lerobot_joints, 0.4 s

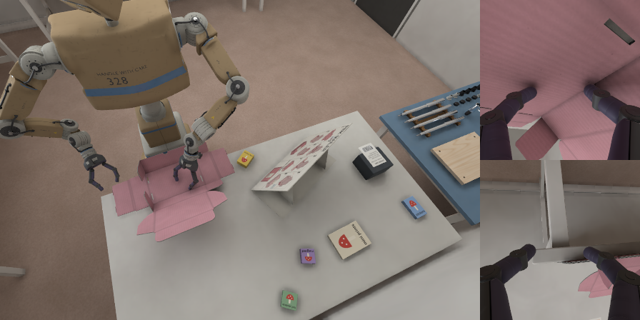R joints 21 56 -114 111 68 -25 -39, 294 -290 -11, 82 20 -54, -16 98 13, 60, tips 0 -39 146, 0 38 146. L joints 69 21 -101 89 -35 -24 0, 430 39 19, 31 -44 -84, 81 59 -1, 60, tips 0 39 146, 0 -38 147. Torso joints 519. Base. Camera 918 99 1023, -44 20 -88, 37 93 2
{"right_j1.pos": 20.8, "right_j2.pos": 56.1, "right_j3.pos": -114.0, "right_j4.pos": 110.6, "right_j5.pos": 68.4, "right_j6.pos": -24.6, "right_j7.pos": -39.1, "right_grip.pos": 48, "right_thumb_x.pos": 0.0, "right_thumb_y.pos": -39.1, "right_thumb_z.pos": 146.4, "right_index_x.pos": 0.0, "right_index_y.pos": 37.8, "right_index_z.pos": 146.5, "left_j1.pos": 69.1, "left_j2.pos": 20.9, "left_j3.pos": -101.2, "left_j4.pos": 89.4, "left_j5.pos": -35.4, "left_j6.pos": -23.6, "left_j7.pos": -0.3, "left_grip.pos": 47, "left_thumb_x.pos": 0.0, "left_thumb_y.pos": 38.6, "left_thumb_z.pos": 146.1, "left_index_x.pos": 0.0, "left_index_y.pos": -37.6, "left_index_z.pos": 146.7, "t1.pos": 518.8, "forward.pos": 0.0, "left.pos": 0.0, "turn_left.pos": 0.0}

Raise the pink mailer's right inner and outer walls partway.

{"right_j1.pos": 19.2, "right_j2.pos": 53.2, "right_j3.pos": -107.7, "right_j4.pos": 108.0, "right_j5.pos": 65.9, "right_j6.pos": -30.3, "right_j7.pos": -33.5, "right_grip.pos": 48, "right_thumb_x.pos": 0.0, "right_thumb_y.pos": -39.0, "right_thumb_z.pos": 146.4, "right_index_x.pos": 0.0, "right_index_y.pos": 38.1, "right_index_z.pos": 147.2, "left_j1.pos": 68.4, "left_j2.pos": 20.4, "left_j3.pos": -101.9, "left_j4.pos": 88.7, "left_j5.pos": -34.9, "left_j6.pos": -24.0, "left_j7.pos": -1.0, "left_grip.pos": 56, "left_thumb_x.pos": 0.0, "left_thumb_y.pos": 40.5, "left_thumb_z.pos": 146.4, "left_index_x.pos": 0.0, "left_index_y.pos": -46.6, "left_index_z.pos": 147.7, "t1.pos": 518.7, "forward.pos": 0.1, "left.pos": 0.0, "turn_left.pos": 0.0}
